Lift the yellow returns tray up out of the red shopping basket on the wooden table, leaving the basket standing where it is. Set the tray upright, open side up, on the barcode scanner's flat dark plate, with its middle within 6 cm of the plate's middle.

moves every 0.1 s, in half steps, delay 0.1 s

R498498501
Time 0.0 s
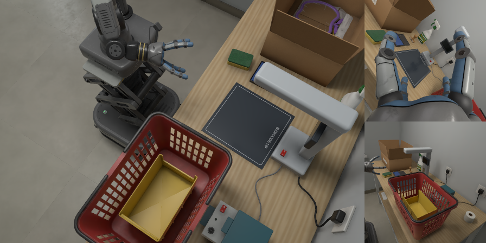C568 R503724397598517492493496400126t500427623i572500623m500572623r428500623e432667450

R498494501
R498482499e500484500
R499466498e501466498
R500452500e500456500
R498446501e498456507
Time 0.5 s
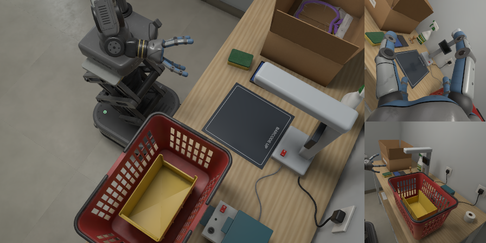C568 R503718397598517492493496400126t500427623i572500623m500572623r428500623e432664451

R498452501e499458502
R498458499e499458498
R498458499e501460498
R498458499e499458498
R500458500e501458498
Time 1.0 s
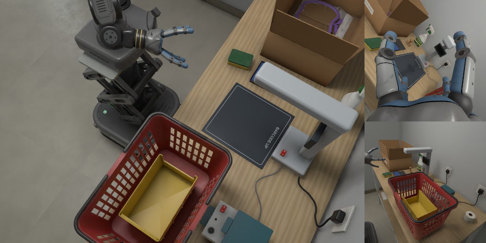C568 R503706397598517492493496400126t500427623i572500623m500572623r428500623e431652452

R500462500e501458496
R498472501e503458489
R498486499e503476489
hold
hold
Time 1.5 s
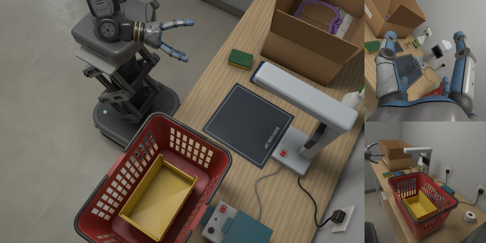C568 R503699397598517492493496400126t500427623i572500623m500572623r428500623e432642450

hold
hold
R497494490502504506500t500504500i496500500m500496500r504500500
R496492476503508512500t500512500i488500500m500488500r512500500
R494492462505514517500
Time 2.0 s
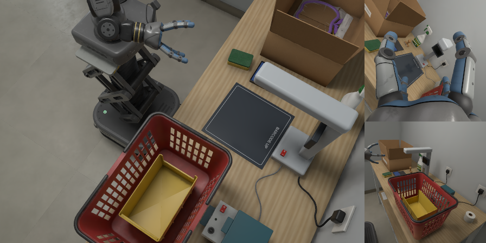C568 R503699395597520491491497400126t500430623i570500624m500570624r430500624e432642451

R491496453506520523500t500510499i490500499m500490499r510500499
R491496444507522525500t500507499i490500499m500490499r510500499
R492494440505524528500t500506500i489500500m500489500r511500500
R491496436505526528500t500505500i488500500m500488500r512500500
R490496434505528526500t500505500i488500500m500488500r513500500
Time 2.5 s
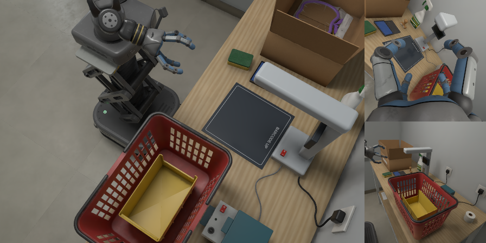C568 R501699381587543475473498404094t500445623i552500623m500552623r448500623e431642453

R490496434506528523500t500507500i488500500m500488500r512500500
R490496432504530524500t500508500i488500500m500488500r512500500
R489500428504530522500t500509500i488500500m500488500r512500500
R488502426503532520500t500509500i490500500m500490500r507500500
R488504425501532520500t500512500i495500500m500495500r505500500
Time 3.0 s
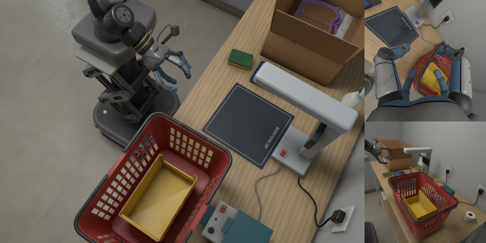C568 R498700362566562457450494414066t500455623i535500623m500535623r465500623e433643448

R488506425501532518500t500512500i496500500m500496500r504500500
R485512423500534516500t500502500i495500499m500495499r505500499
R483518424498534517500t500510497i481500494m500481494r519500494
R482526426496534518500t500504499i495500499m500495499r505500499
R481530429496534516500t500514497i486500495m500486495r515500495
